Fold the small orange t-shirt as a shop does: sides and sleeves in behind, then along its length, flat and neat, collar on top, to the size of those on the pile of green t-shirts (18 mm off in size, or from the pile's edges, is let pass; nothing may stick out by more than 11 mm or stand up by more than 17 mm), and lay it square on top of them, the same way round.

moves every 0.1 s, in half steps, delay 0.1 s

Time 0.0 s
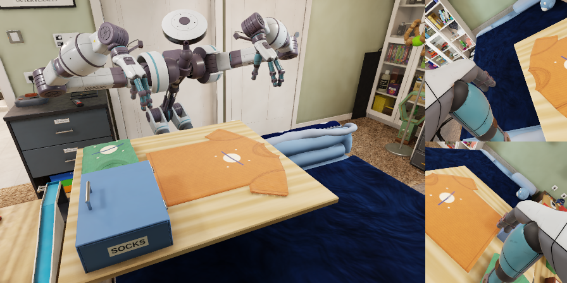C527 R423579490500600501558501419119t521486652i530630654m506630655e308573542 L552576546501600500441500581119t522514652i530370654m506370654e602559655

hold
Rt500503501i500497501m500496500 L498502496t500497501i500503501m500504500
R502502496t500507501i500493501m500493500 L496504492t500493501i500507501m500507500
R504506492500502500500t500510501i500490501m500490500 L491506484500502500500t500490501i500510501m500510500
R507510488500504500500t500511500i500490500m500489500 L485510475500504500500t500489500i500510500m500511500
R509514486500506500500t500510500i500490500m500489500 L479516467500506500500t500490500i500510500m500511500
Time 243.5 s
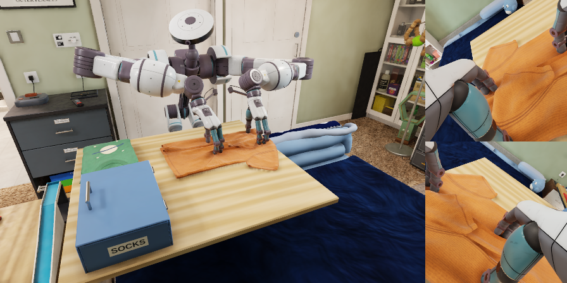C527 R492632497503600503544501410084t521506654i530610655m506610655e365550527 L539632516497600499463500593099t521502654i530384655m506381654e616582621

Rt500482497i500518498m500518499 Lt500510498i500491500m500490500
Rt500487496m500514498 Lt500508498i500494499m500492500
Rt500490497m500509499 Lt500505499m500494500
Rt500493498m500507499 Lt500503499i500498499
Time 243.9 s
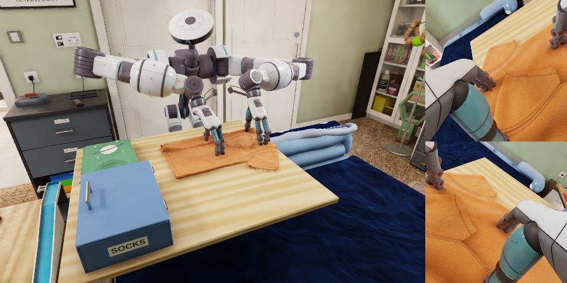C527 R492633497503600502544501410119t521487652i530629654m506630654e365550527 L539632516497600498463500593119t522514652i530372654m506370654e616582621

hold
Rm500502500
Rt501501500
Rt501502500m500499500 Lm499499500
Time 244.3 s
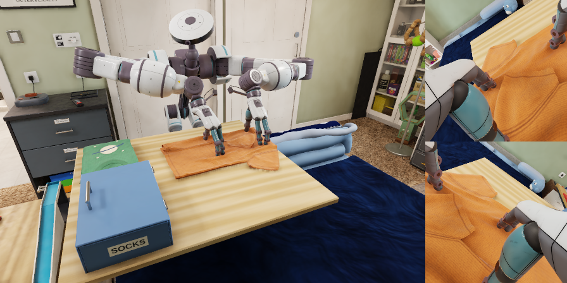C527 R492633497503600502544501410119t521482650i530629654m506634654e365550527 L539632516497600498463500593119t522516651i530375655m506368655e616582621

R500502500t501502501 Lt500499500
R500504500t500502501m500498500
Rt500503501 Lt500498500
Rt500503500m500498500
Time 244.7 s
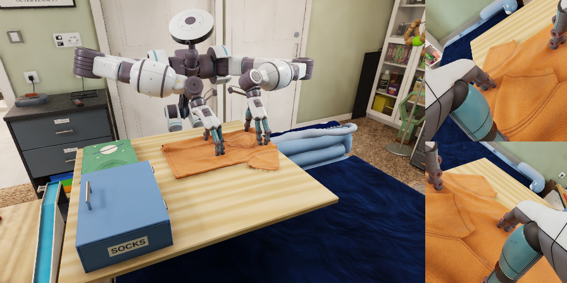C527 R492633497503600502544500410119t522484651i530629654m506633654e365550527 L539632516497600498463500593119t522515651i530375655m506368654e616582621

R500504498t500503501 Lt500499501m499500500
Rt500504501m500498501 Lt500500501
Rt500504501m500498501 Lm500501500
R500506500t499505501m500498501
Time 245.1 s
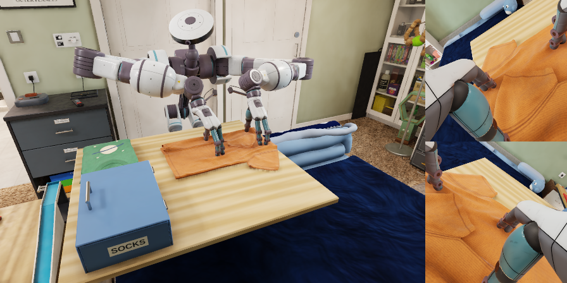C527 R492633497503600502544500410119t522486652i530629654m506632654e365550527 L539632516497600498463500593119t522514652i530375655m505368654e616582621

R500506500t499505501
Rm500497501 Lm500501500
Rt500505501
R500504498t500503500 Lm500502500
L500504500
Lt499501500
Rm500498500
Rt500502501 Lm500502501
hold
R500504500
L500506500
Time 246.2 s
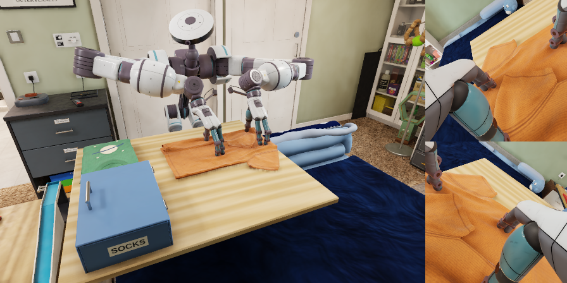C527 R492633497503600502544500410119t522491652i530629654m506630655e365550527 L539632516497600498463500593119t521514652i530375655m506369654e616582621

Rt500501500
L500504500
Lm499503501
hold
Rm499500500
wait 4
Rt501500500 Lm500503501
hold
Rm501500500
Lm500503500
hold
L500504500
hold
Rm500501500
Lm500501501
hold
hold
Rm499500500
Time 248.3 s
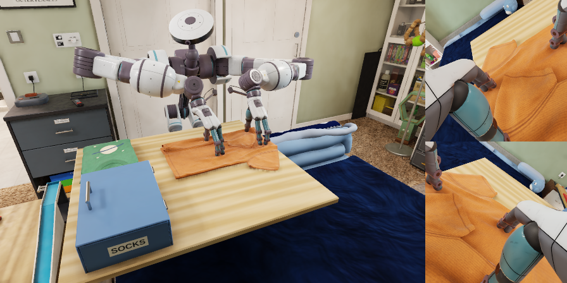C527 R491633497503600502544501410119t522491652i530629654m505630654e365550527 L540632516497600498463500593119t521514652i530375655m506370655e616582621

Lm501501500
R500504500
hold
R500504502 L498504500t500499500
Lm500501500
Lm499500500
L498504502
Rm501500501
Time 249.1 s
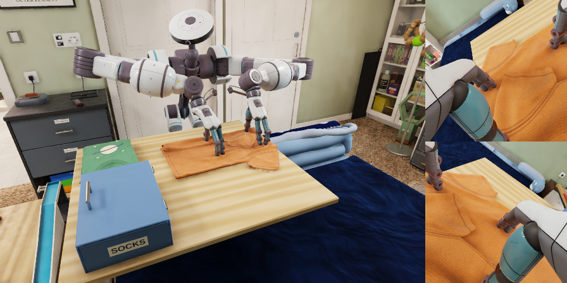C527 R491633497503600502544501410119t522491652i530629654m505631654e365550527 L539632516497600498463500593119t521513652i530375655m506370654e616582621

R500504502 Lt500499500
Rm501499501 L500504500m500501501
Rm500499500 Lt501499500
Rm500498500 Lm501502501
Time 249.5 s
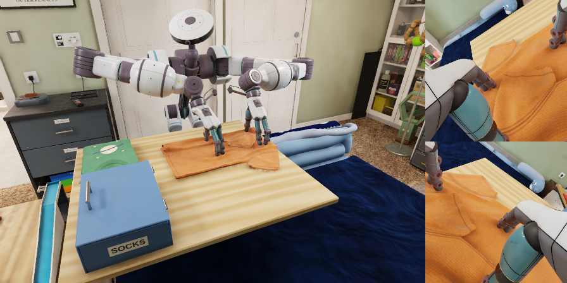C527 R491633498503600502544500410119t522491652i530629654m506631655e365550527 L539632517497600498463500593119t521512652i530375655m506369654e616582621

R500504500 Lt501499500
Lt501498500
Lt501496500m500502500
Rm500498500
Lt500498501
Lm500503500
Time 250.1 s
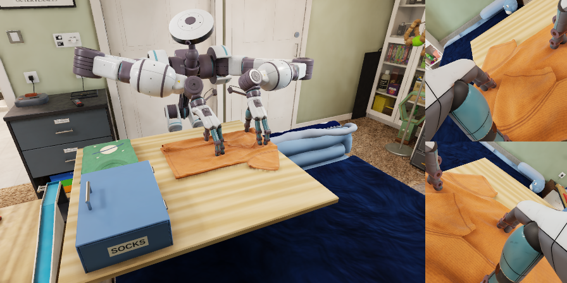C527 R491633498503600502544500410118t522491652i530629654m506630654e365550527 L539632517497600498463500593116t523509652i530375655m506369654e616582621

Lt499499500
hold
Lm500502501
hold
hold
